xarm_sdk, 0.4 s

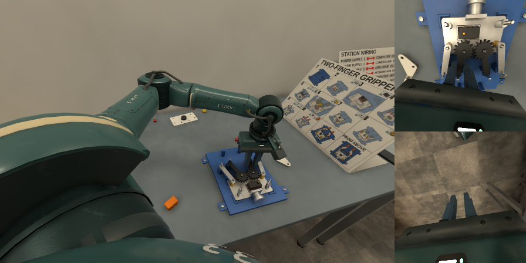R 329 -350 170, 0 0 -100, 48 88 -1, 18. L 460 189 52, 0 0 -100, -72 69 0, 18. Base. Head 46 40. Camera 88 61 483, 53 55 -65, 72 -69 0
right.set_servo_cartesian([329.0, -350.2, 169.7, -179.7, 0.0, 151.3])
right.set_gripper_position(137)
left.set_servo_cartesian([460.1, 188.5, 51.7, 179.8, -0.1, -133.9])
left.set_gripper_position(137)
base.move(0.0, 0.0, 0.0)
head.move(46.3, 40.2)

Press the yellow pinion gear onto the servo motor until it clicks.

right.set_servo_cartesian([328.9, -350.3, 169.7, -179.7, 0.0, 151.3])
left.set_servo_cartesian([477.6, 227.3, 103.7, 179.1, 3.0, -132.3])
left.set_gripper_position(330)
base.move(0.2, -0.1, 0.0)
